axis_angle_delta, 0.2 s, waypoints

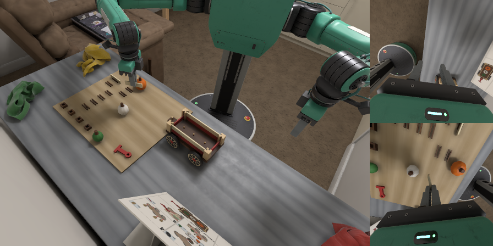R 544 -345 134, 0 1 -100, -99 -14 0, 4. L 620 264 230, 1 -2 -100, 93 -37 1, 46. Camera 1125 46 724, -61 -17 -78, -34 94 6

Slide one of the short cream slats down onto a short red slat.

right position: 2.9 9.6 0.0; rotation: 0.00 -0.01 1.00 15.1; gripper: 0.0
left position: 0.0 0.0 0.0; rotation: -1.00 0.03 -0.01 0.1
